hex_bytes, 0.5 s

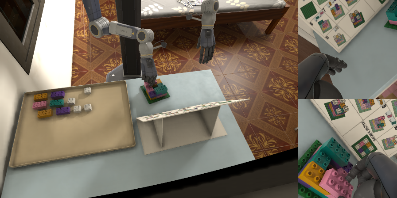R 25 769 613, -17 98 -9, 38 -2 -92, 15, tips 14 27 124, 15 68 125, 7 45 63, -10 43 56, -22 42 51. L 311 703 768, 0 100 0, -3 0 100, 96, tips 15 12 123, 21 -106 124, 4 -106 125, -12 -107 122, -28 -104 102. Base. Camera 836, 3 84 55, 100 -4 0

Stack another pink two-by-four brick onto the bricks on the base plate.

800800800800800800C338077AE8017FE85F8048008008008008008008008008008027FC800800800800000800800800800800800800800800800800800800800800800800800
